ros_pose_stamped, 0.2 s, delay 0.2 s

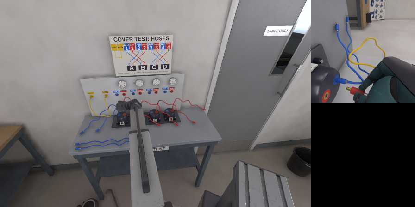R 621 -598 1016, 43 -64 -64, 86 50 8, 0, tips 18 40 121, 16 61 122, 6 35 81, -8 31 75, -17 28 70. Base. Head -64 35. Camera -9 90 1696, 35 -74 -58, -90 -43 0
pose: {position: {x: 0.6207, y: -0.5978, z: 1.0160}, orientation: {x: 0.467, y: 0.775, z: -0.179, w: 0.387}}
gripper: {position: 0.0000}
thumb: {thumb_x: 0.0183, thumb_y: 0.0405, thumb_z: 0.1210}
index: {index_x: 0.0160, index_y: 0.0615, index_z: 0.1221}
middle: {middle_x: 0.0061, middle_y: 0.0346, middle_z: 0.0814}
ring: {ring_x: -0.0080, ring_y: 0.0306, ring_z: 0.0752}
little: {little_x: -0.0166, little_y: 0.0276, little_z: 0.0697}
base: {forward: 0.0000, left: 0.0000, turn_left: 0.000}
head: {pan: -1.123, tilt: 0.615}

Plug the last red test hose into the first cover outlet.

pose: {position: {x: 0.6290, y: -0.6203, z: 0.9884}, orientation: {x: 0.426, y: 0.781, z: -0.220, w: 0.399}}
thumb: {thumb_x: 0.0198, thumb_y: 0.0696, thumb_z: 0.1048}
index: {index_x: 0.0218, index_y: 0.0291, index_z: 0.1084}
middle: {middle_x: 0.0061, middle_y: 0.0345, middle_z: 0.0812}
ring: {ring_x: -0.0083, ring_y: 0.0301, ring_z: 0.0727}
little: {little_x: -0.0147, little_y: 0.0285, little_z: 0.0715}
base: {forward: 0.0001, left: -0.0001, turn_left: 0.000}
